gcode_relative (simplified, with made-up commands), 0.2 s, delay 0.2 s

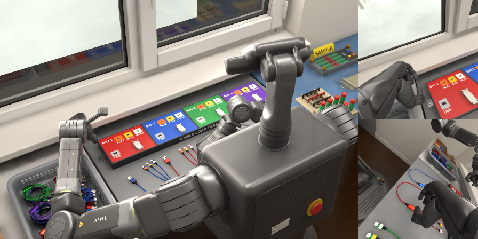R 329 -71 43, 0 0 -100, -1 100 0, 10, tips 17 28 105, 18 63 107, 6 43 73, -10 40 65, -21 39 59. L 612 210 105, 12 -41 -91, -99 1 -13, 13, tips 17 -27 106, 17 -67 108, 6 -43 75, -10 -40 66, -22 -39 60. Base. Camera -482 551 1160, 64 -39 -67, -52 -85 0

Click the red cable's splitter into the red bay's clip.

T1 G91 G1 X-0.4 Y-0.4 Z-2.9 A0.0 B0.0 C0.0 S12.3
T2 G91 G1 X0.0 Y0.0 Z0.0 A0.0 B0.0 C0.0 S12.8
